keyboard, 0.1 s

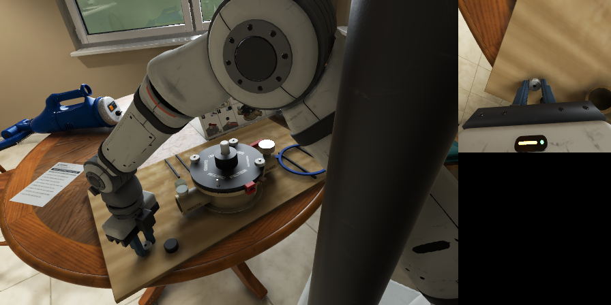R -242 500 374, 0 100 -1, 40 1 92, 26. Base. Camera 529, -6 57 82, 100 10 0

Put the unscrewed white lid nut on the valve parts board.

> x12
